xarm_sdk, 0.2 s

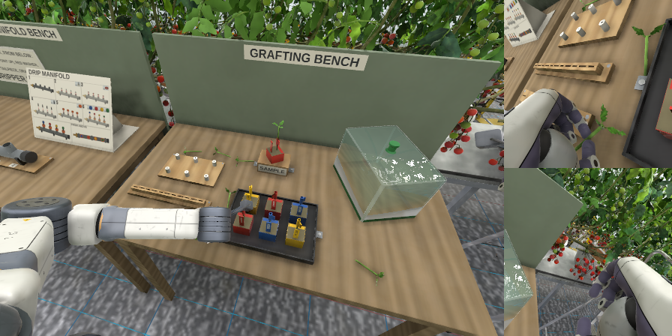R 549 -376 344, 35 -19 -92, 81 -43 40, 16, tips 17 25 107, 17 69 108, 6 43 74, -10 40 66, -22 39 60. L 433 248 31, -5 5 -100, -62 -79 0, 0, tips 17 -36 106, 19 -53 107, 6 -44 68, -10 -41 61, -21 -40 55. Base. Head 15 45. Camera 129 21 665, 68 18 -71, 26 -97 0
right.set_servo_cartesian([549.4, -375.8, 343.8, 156.6, 0.2, 61.7])
right.set_gripper_position(140)
right.move_thumb(17.2, 25.2, 106.7)
right.move_index(17.0, 68.6, 108.1)
right.move_middle(6.0, 43.4, 73.8)
right.move_ring(-10.0, 40.4, 66.2)
right.move_little(-21.7, 39.1, 59.8)
left.set_servo_cartesian([433.5, 248.4, 31.0, -179.8, 4.1, -38.2])
left.set_gripper_position(0)
left.move_thumb(17.2, -36.5, 106.1)
left.move_index(19.0, -53.2, 107.3)
left.move_middle(6.3, -43.8, 68.3)
left.move_ring(-9.5, -41.2, 61.0)
left.move_little(-21.0, -40.3, 54.8)
base.move(0.0, 0.0, 0.0)
head.move(14.8, 44.9)

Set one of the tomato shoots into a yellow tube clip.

right.set_gripper_position(142)
right.move_thumb(17.1, 25.3, 106.7)
right.move_index(16.7, 68.3, 108.0)
right.move_middle(6.0, 43.4, 73.9)
right.move_ring(-10.0, 40.4, 66.3)
right.move_little(-21.4, 39.1, 59.8)
left.set_servo_cartesian([433.6, 248.3, 31.1, -179.8, 4.1, -38.2])
left.move_thumb(17.4, -38.0, 105.3)
left.move_index(18.8, -52.2, 106.8)
left.move_middle(6.2, -43.7, 68.7)
left.move_ring(-9.6, -41.3, 61.0)
left.move_little(-20.7, -40.3, 54.5)
base.move(0.0, 0.1, 0.0)
